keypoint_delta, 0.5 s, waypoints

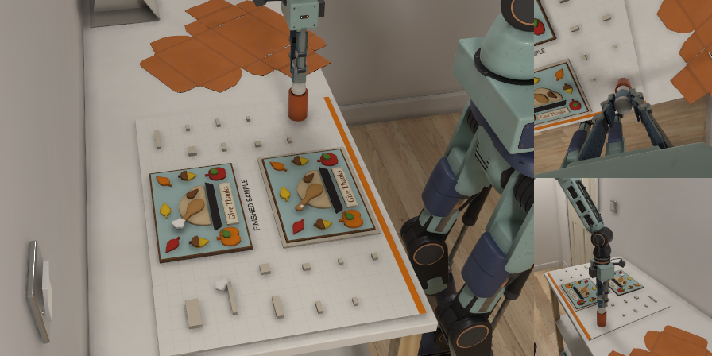R 63 883 1366, 0 100 0, -19 0 98, 30. Base. Camera 1018, 0 66 75, 100 1 0

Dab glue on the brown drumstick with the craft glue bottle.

R500512500499500505501500496 B500500500
